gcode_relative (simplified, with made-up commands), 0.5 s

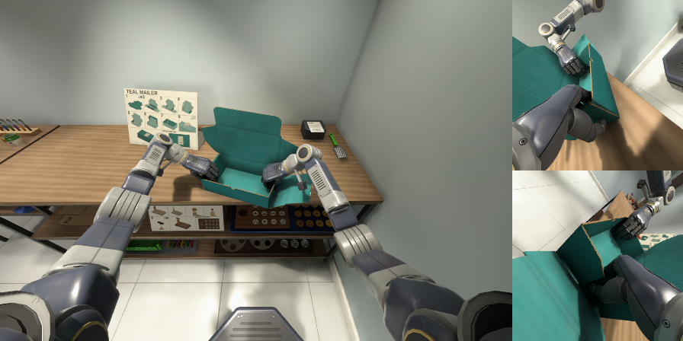R 601 -63 19, 23 3 -97, 0 100 3, 0, tips 19 46 123, 17 59 126, 4 51 123, -12 46 119, -27 54 109. L 618 213 32, 11 -19 -98, 20 97 -16, 21, tips 17 -34 122, 21 -68 125, 5 -70 125, -13 -72 121, -27 -73 109. Base. Head 0 45. Camera 110 -1 597, 71 0 -70, 0 -100 0

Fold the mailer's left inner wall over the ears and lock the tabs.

T1 G91 G1 X0.0 Y0.4 Z0.0
T2 G91 G1 X-47.9 Y-0.9 Z2.7 A-0.5 B0.0 C8.9 S5.1
T2 M100 (thumb) -1.4 0.1 -0.8
